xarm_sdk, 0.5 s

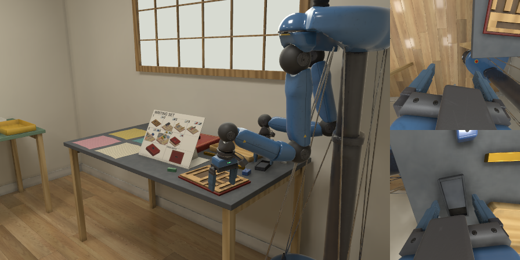R 294 -190 39, 0 0 -100, 100 -6 0, 80. L 305 376 123, 14 -8 -99, -47 -88 1, 94. Base. Camera -161 1503 654, 45 -86 -25, -89 -46 -2
right.set_servo_cartesian([294.0, -189.8, 38.5, -179.9, -0.2, 86.6])
right.set_gripper_position(723)
left.set_servo_cartesian([305.2, 376.4, 123.2, 179.6, -9.1, -28.0])
left.set_gripper_position(850)
base.move(0.0, 0.0, 0.0)

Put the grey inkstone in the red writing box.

right.set_servo_cartesian([293.9, -189.8, 20.2, -180.0, -0.2, 86.5])
right.set_gripper_position(362)
left.set_servo_cartesian([305.2, 376.4, 123.1, 179.6, -9.1, -28.0])
base.move(-0.1, -0.2, 0.0)
